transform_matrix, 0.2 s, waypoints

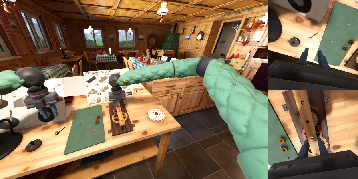R 704 52 76, 0 0 -100, 20 -98 0, 29. L 572 394 152, 0 0 -100, 31 -95 0, 32. Base. Camera 152 -6 497, 89 -10 -45, -10 -99 0
right matrix: 0.979 0.203 0.001 0.704 0.203 -0.979 0.003 0.052 0.002 -0.002 -1.000 0.076; gripper: 0.029
left matrix: 0.952 0.305 0.001 0.572 0.305 -0.952 -0.001 0.394 0.000 0.001 -1.000 0.152; gripper: 0.032
base: 0.000 0.000 0.000

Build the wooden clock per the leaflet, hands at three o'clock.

right matrix: 0.981 0.194 0.000 0.704 0.194 -0.981 0.003 0.053 0.000 -0.003 -1.000 0.075; gripper: 0.042
left matrix: 0.954 0.299 0.001 0.573 0.299 -0.954 0.000 0.394 0.001 0.001 -1.000 0.152
